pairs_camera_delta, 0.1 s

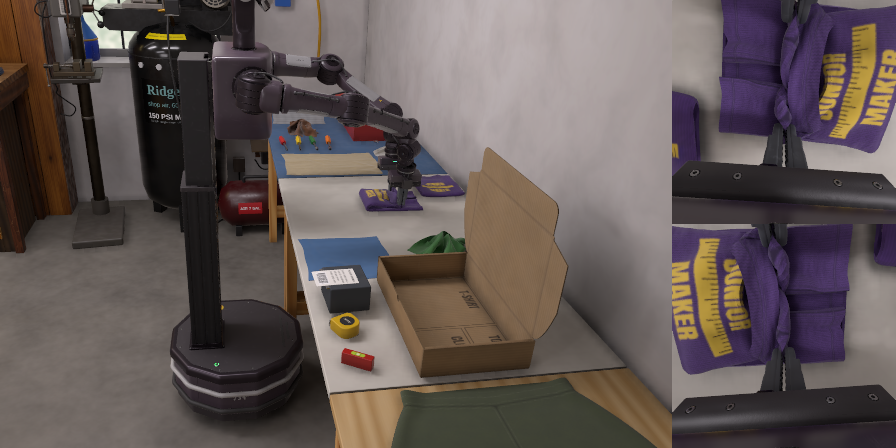R 237 -82 2191, -6 83 55, 98 -4 18, 3. L 214 -140 2308, -1 95 31, -99 4 -17, 3. Base. Camera 902, 4 -90 -43

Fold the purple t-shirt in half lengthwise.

R: position x=-1 y=+1 z=+0 grip=-2 | L: position x=+0 y=+0 z=+0 grip=-1 | base forward=+0 left=+0 turn_left=+0.0
